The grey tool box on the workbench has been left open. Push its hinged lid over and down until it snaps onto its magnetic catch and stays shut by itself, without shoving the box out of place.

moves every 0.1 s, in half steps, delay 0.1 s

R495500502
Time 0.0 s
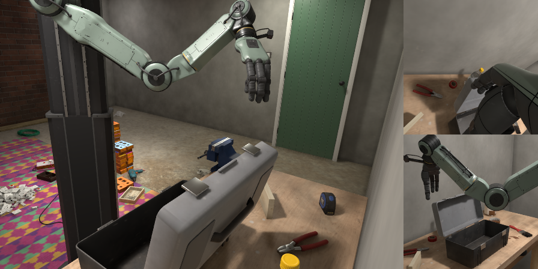C519 R540536459500600500516500401115t519487648i527625649m505626650r484626645e458530493

R490500486500498500500t500503501i500496501m500496500r500496500
R485500465500492500500t500505501i500495501m500493500r500495500
R478500441500486500500i500495501m500495500r500495500
R473500419500482500500t500504500i500496500m500495500r500495500
R469502407500480500500t500505500i500496500m500496500r500495500
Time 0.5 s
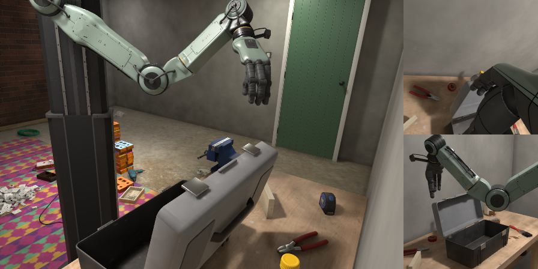C519 R537537447500600501526501403108t520493649i527619650m505620650r484620645e455533485

R469502402498480499500t500502500i500501500m500499500
R470502405499480497500t500509501i500497500m500497500
R468506404500480500500t500501500i500499500m500499500
R468506404500478500500t500504501i500499500
R470506405499478497500t500497499i500500499
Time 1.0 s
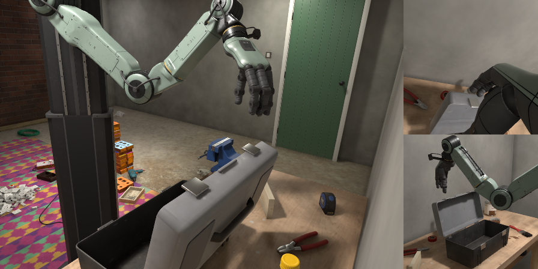C519 R529538420499600501545501411098t520498649i527616650m505616650r484617645e448537468

R469510407499476497500
R468512408498474499500
R468514408498474499500t500499500
R468516408500474500500
R468518408501470498500
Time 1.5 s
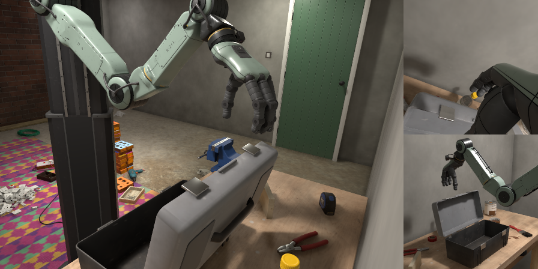C519 R523541396499600500564501423100t520496648i527615650m505616650r484617645e441537455

R470522409499468497500
R474522423499472497500
R481516447499480497500
R488510473498488499500
R494504494
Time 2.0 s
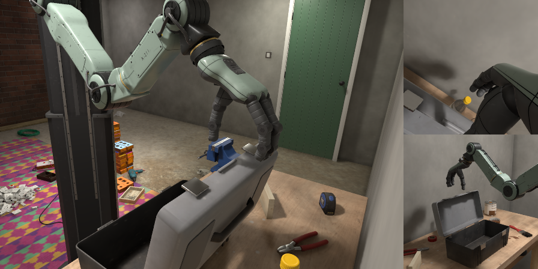C519 R517546375500600500581500441100t520496649i527615650m505616650r484617645e433534441

hold
hold
hold
hold
hold
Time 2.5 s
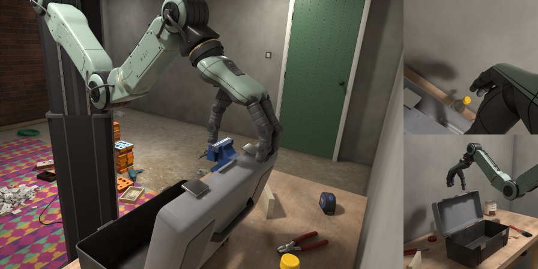C519 R517547375500600500581500442100t520496649i527615650m505616650r484617645e432534440

R494498506
hold
hold
hold
R495528502
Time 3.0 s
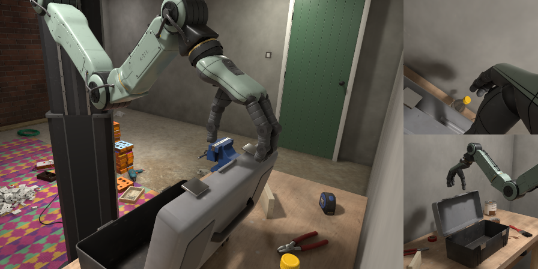C519 R517546375500600500581500442100t520496649i527615650m505616650r484617645e432535440

R492558504
R492576506
R494574506
R488570511498498495500
R480558516496496492500
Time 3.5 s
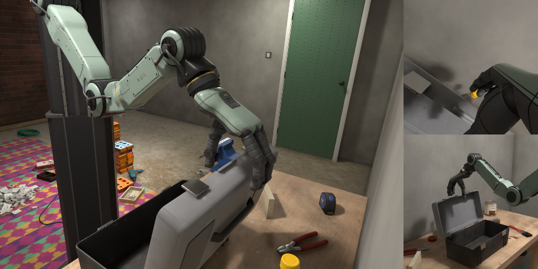C519 R516565376501600499582499442100t520496649i527615650m505616650r484617645e427543445

R465536526493496489500
R454512535489494483500
R447496543486492480500
R443488548486490478500i500498501
R437488554486488474500
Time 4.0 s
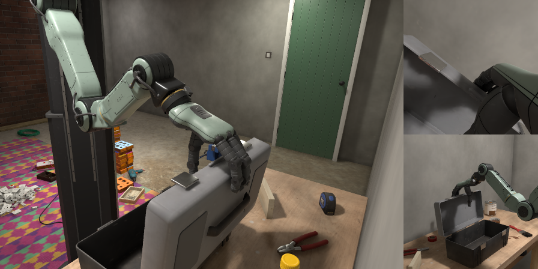C519 R507568383515598490583482448101t520497649i527618649m505616650r484617645e415556455

R430492556485486471500i501496501
R430502554485486471500i501496501
R433510551485486469500
R436520550485486469500
R437530546487488470500
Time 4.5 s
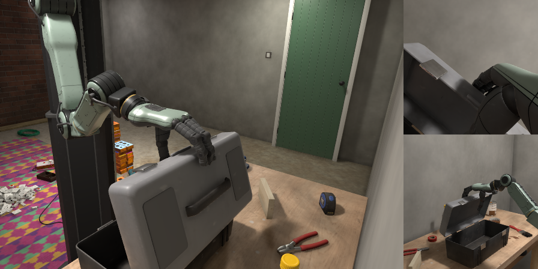C519 R489568398546586479579449465099t520497649i528614650m505616650r484617645e386572479

R444534540489488471500i500501500
R450536533490488473500
R453540530491490476500
R455542527493492477500
R457548527495490479500
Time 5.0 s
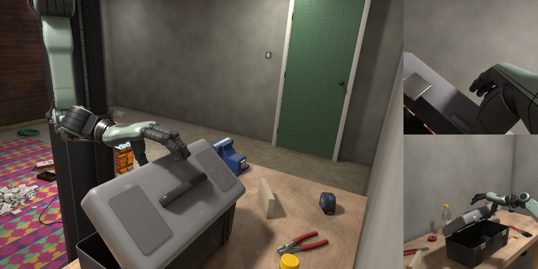C519 R478575407566571476567430477101t520495648i528615650m505616650r484617645e374575496

R457554527495490479500t499502500
R455562527494492481500
R457558527496494486500
R459548526498496493500
R461536527t499503501
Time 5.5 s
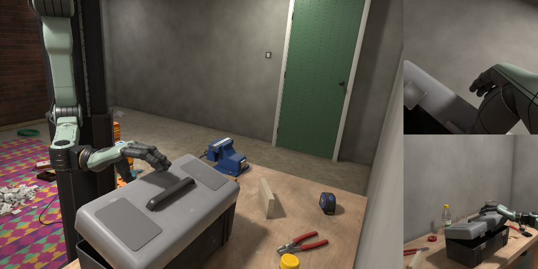C519 R467589414579558478555418484101t520495648i528615650m505616650r484617645e369574507

R460530529
R464530525
R467538522
R475544517t500499500
R486548510
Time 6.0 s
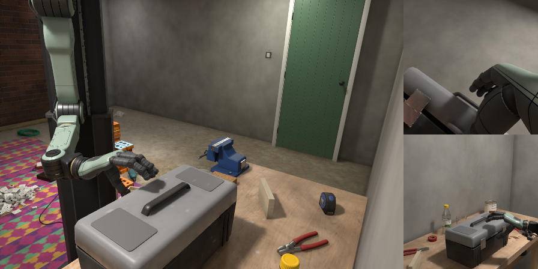C519 R458598420579557478555418485098t519498649i528615650m505616650r484617645e368573514

R492542504
R496536501
R495528502
R497526503i499498500
R499522502m500496501
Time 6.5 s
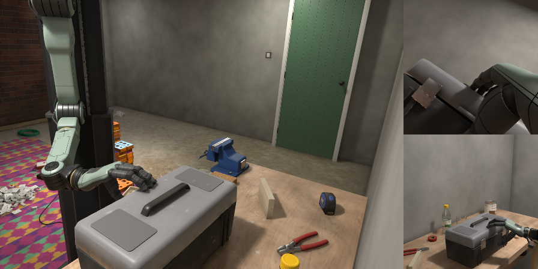C519 R456607421579557478555418485103t519497649i528619649m505619649r484617645e369573514

R500514500i499495501
Rm500494501
Ri500493502m500493501r500498500
Rt501497500i500495502m500495501r500500501
R500494500t501494500i500496502m500498501r500503500
R498470499504500508500t500491499i499502501m500503501r500508500
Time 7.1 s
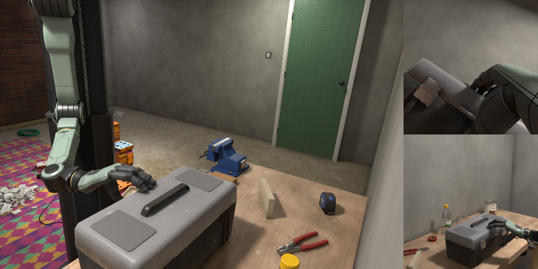C519 R456608421580556478554417486106t519495649i527620650m505619650r484618646e369573513

R492440499505500510500m500506501r500508500
R483416500503500510500i500506499m500507500
R473410497503500510500t500499500i501504499m500504499
R467410491503500510500
R458418481503500510500
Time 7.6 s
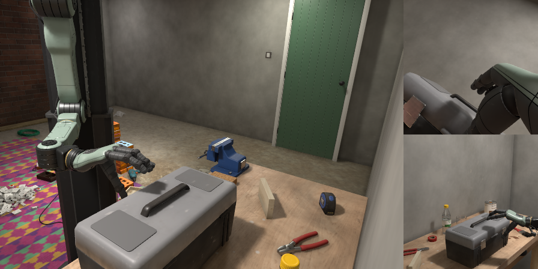C519 R453589420574564480562423483115t519487648i527624650m505625650r484626646e369572518

R450426474503500510500
R452444475503500510500
R459464477502500507500
R473482486501500504500
R486494497
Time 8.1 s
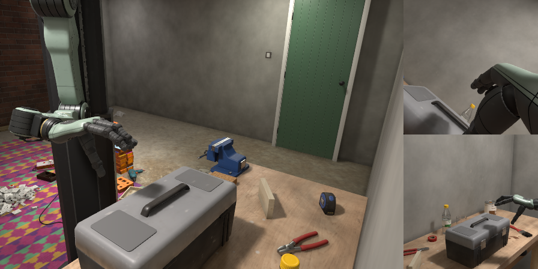C519 R443574415569570481568429481115t519487647i528625649m505626650r484626646e372573512

hold
hold
hold
R496502501
hold
R494502500
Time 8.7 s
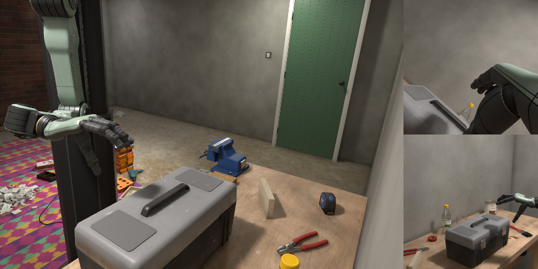C519 R441573414568571481568429481115t519487647i528625649m505626650r484626646e373573511

R496502501
hold
R496502501
hold
hold
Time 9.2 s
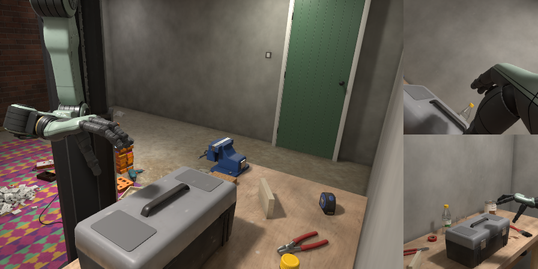C519 R441573414568571481568429481115t519487647i528625649m505626650r484626646e373573511

hold
hold
hold
hold
hold
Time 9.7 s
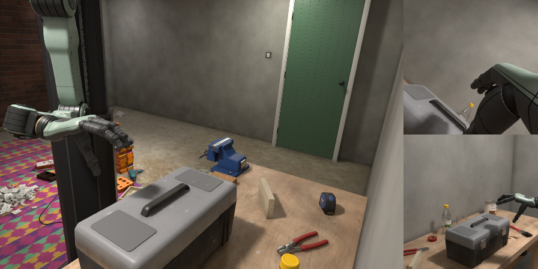C519 R441573414568571481568429481115t519487647i528625649m505626650r484626646e373573511

done
